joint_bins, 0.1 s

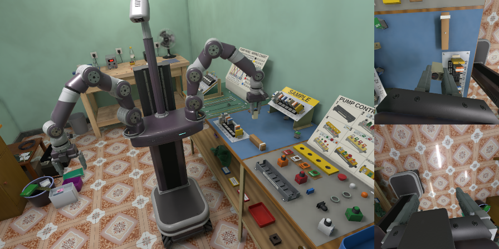R joints 60 5 32 97 0 46 -60, 240 -496 140, 0 0 -100, 0 -100 0, 94. L joints 68 5 22 104 0 48 99, 192 510 170, 1 1 -100, -23 -97 -1, 27. Torso joints 644. Base. Camera 1147 -147 776, -84 21 -51, 30 95 -10

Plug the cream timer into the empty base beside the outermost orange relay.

128 128 128 128 128 128 128 255 134 116 133 144 128 119 131 0 128 128 128 128
